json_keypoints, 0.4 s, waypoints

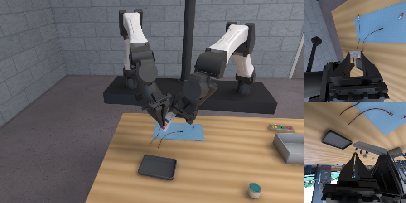R 483 -74 117, 35 48 -80, -61 77 19, 3. L 421 -37 132, -7 -59 -81, 0 81 -59, 31. Camera 1057 -3 535, -86 -16 -49, -17 99 -2
{"right": {"points": [440.3, -132.0, 212.9, 489.8, -83.0, 114.5, 475.4, -65.0, 119.0]}, "left": {"points": [429.9, 34.0, 228.7, 421.2, -16.1, 117.0, 421.2, -57.2, 147.1]}}

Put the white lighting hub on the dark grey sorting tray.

{"right": {"points": [441.3, -131.7, 213.1, 490.5, -81.0, 115.6, 478.1, -65.8, 119.3]}, "left": {"points": [429.8, 34.2, 228.7, 421.4, -19.8, 119.9, 421.0, -52.8, 144.0]}}
